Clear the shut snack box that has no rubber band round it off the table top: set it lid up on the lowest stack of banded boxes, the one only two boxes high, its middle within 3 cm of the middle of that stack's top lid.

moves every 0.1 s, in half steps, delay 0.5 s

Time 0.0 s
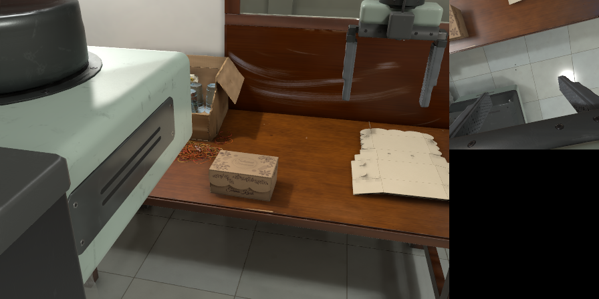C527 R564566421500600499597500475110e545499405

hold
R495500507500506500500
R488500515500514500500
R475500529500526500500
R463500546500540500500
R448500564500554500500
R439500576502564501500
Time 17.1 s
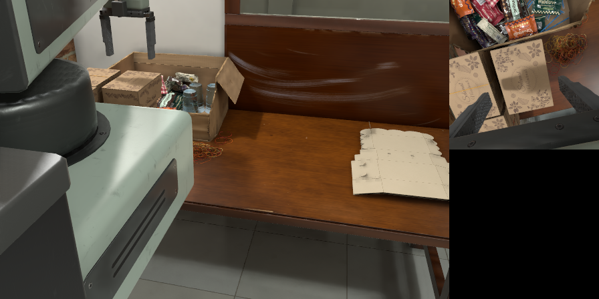C527 R436581541500600499596500472110e439514516

done
